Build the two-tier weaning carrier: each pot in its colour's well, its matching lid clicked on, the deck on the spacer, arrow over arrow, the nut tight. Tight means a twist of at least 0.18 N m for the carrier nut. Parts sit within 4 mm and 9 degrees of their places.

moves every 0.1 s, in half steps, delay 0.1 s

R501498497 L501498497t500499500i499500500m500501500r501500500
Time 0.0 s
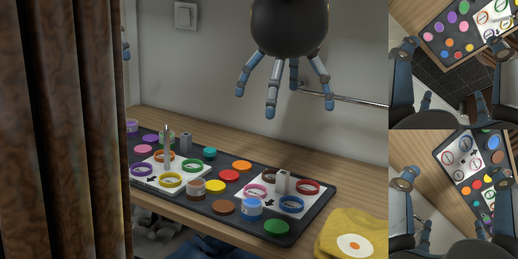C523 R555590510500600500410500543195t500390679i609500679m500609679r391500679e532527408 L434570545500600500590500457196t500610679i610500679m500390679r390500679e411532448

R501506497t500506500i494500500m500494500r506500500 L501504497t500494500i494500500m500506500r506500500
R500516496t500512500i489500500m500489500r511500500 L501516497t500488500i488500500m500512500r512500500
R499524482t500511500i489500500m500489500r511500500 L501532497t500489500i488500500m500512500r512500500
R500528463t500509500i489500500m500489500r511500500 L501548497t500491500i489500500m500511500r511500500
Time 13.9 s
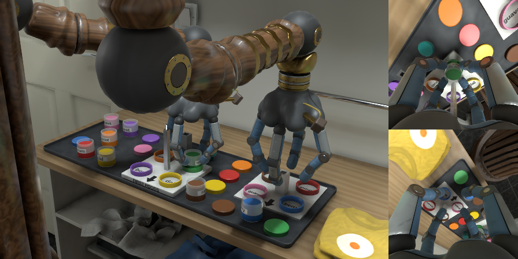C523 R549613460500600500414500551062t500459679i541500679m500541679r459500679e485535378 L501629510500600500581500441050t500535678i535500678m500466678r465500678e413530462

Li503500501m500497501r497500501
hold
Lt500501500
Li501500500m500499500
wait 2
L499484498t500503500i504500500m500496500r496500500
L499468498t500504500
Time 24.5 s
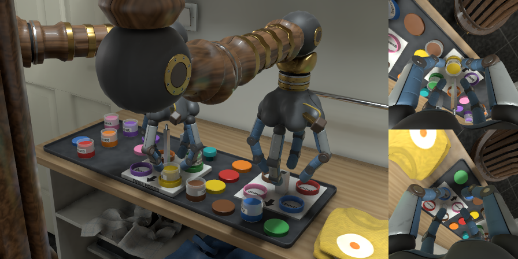C523 R549613460500600500414500551062t500459679i541500679m500541679r459500679e485535378 L488617491501600500440500420063t500541679i541500678m500459678r459500679e394535446

L493400505500514500500
L482404520500514503500
L469418539500514503500
L452458561498514501500
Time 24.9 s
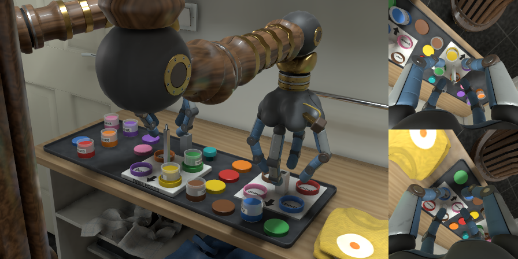C523 R549613460500600500414500551062t500459679i541500679m500541679r459500679e485535378 L484597496501600500431501427063t500541679i541500678m500459678r459500679e393535445

L439500577498514501500
L436526582501514502500
L436538579501514502500
L437542577501514502500
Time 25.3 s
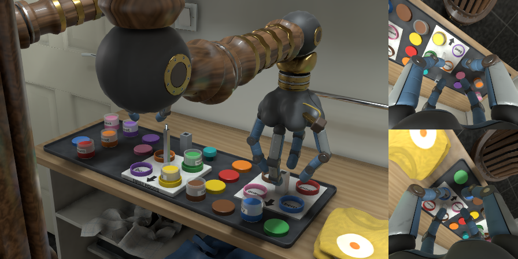C523 R549613460500600500414500551062t500459679i541500679m500541679r459500679e485535378 L471601513500600499424500435063t500541679i541500678m500459678r459500679e391535446

L439542577501514502500
L439542577502512499500
L439542577502512499500
L439542577503514500500
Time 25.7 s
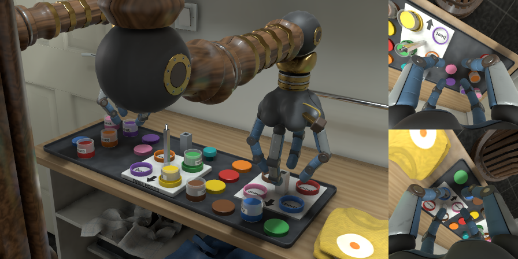C523 R549613460500600500414500551062t500459679i541500679m500541679r459500679e485535378 L458611531501600499417500444063t500541679i541500678m500459678r459500679e392535450

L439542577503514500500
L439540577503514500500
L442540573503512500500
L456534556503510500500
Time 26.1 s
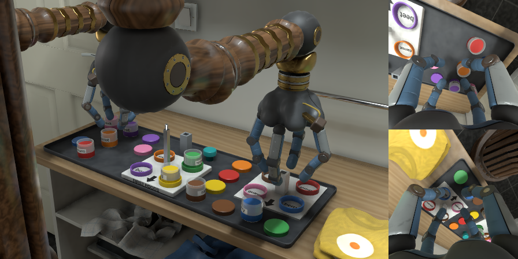C523 R548613460500600500414500551062t500459679i541500679m500541679r459500679e485535378 L445621548501600499412500453063t500541679i541500678m500459678r459500679e394534459

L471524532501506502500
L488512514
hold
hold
